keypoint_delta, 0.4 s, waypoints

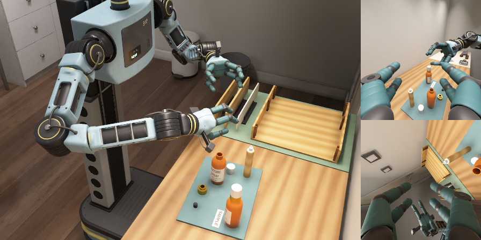R 142 656 874, 79 31 52, -47 86 20, 36, tips 19 -26 130, 19 26 130, -19 26 130, -19 -26 130. L 156 624 1049, 22 6 -97, -98 3 -21, 80, tips 19 48 131, 19 -48 131, -19 -48 131, -19 48 131. Base. Camera 953, 0 60 80, 100 0 0

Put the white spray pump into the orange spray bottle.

R534498534508551454485529489t500498500i500503500m500503500r500497500 L468584484516496500505499506t500500500i500500500m500500500r500500500 B500500500
